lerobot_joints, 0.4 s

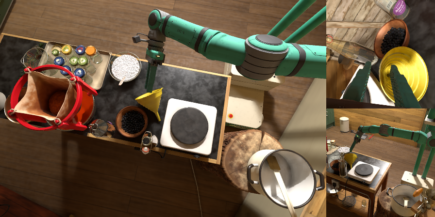R joints 77 93 122 51 112 100 120, 182 -765 958, 83 -3 -56, -53 -38 -76, 40. Camera 404 -650 1660, -20 -4 -98, -20 98 0
{"j1.pos": 77.3, "j2.pos": 93.3, "j3.pos": 122.5, "j4.pos": 51.4, "j5.pos": 112.0, "j6.pos": 100.1, "j7.pos": 120.5, "grip.pos": 31}

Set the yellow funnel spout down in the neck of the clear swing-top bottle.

{"j1.pos": 74.2, "j2.pos": 92.4, "j3.pos": 123.5, "j4.pos": 54.1, "j5.pos": 112.9, "j6.pos": 98.1, "j7.pos": 119.1, "grip.pos": 31}
